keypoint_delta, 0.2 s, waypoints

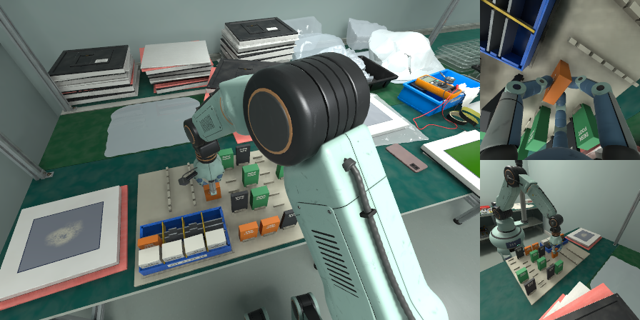R -96 611 413, -1 100 -1, -27 1 96, 23, tips 0 -22 147, 16 11 146, -15 10 146. Base. Camera 1437, 0 75 66, 100 0 0

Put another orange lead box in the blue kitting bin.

R499492503498499510507501477t500509497i496495498m507494497 B500500500
